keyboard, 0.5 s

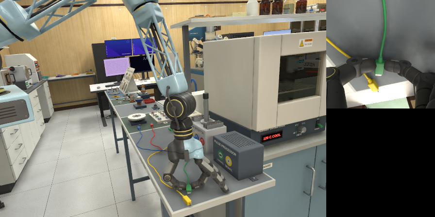R 49 453 624, 4 99 -10, 100 -4 0, 12, tips 0 -20 157, 30 116 164, 0 15 159, -30 111 167. Camera 1308, -2 27 96, 100 8 0

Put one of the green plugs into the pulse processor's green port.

> r26 w2 q14 x11 thumb 0 1 0 index 0 -9 5 middle 0 -2 0 ring 0 -12 7
